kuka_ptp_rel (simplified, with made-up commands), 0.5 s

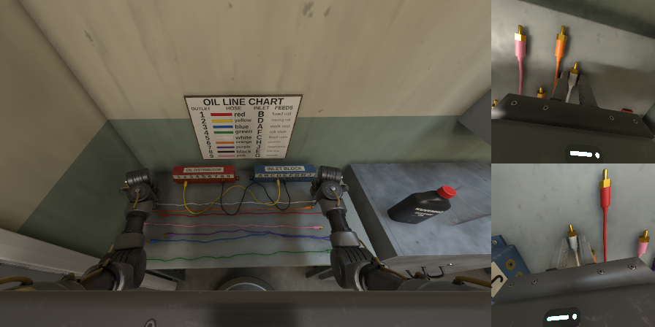R joints 17 7 -1 81 15 -98 71, 518 -342 19, 0 -8 -100, -100 -6 0, 21. L joints 16 12 6 80 15 -96 66, 501 438 19, 0 14 -99, 100 2 0, 21. Torso joints 930. Base. Head 0 50. Camera 129 0 771, 64 0 -77, 0 -100 0

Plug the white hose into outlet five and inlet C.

R: PTP_REL {A1 0.11, A2 -0.17, A3 0.09, A4 -0.94, A5 -0.02, A6 0.79, A7 -0.08}
L: PTP_REL {A1 0.31, A2 -0.13, A3 0.04, A4 -1.23, A5 0.02, A6 0.78, A7 0.10}
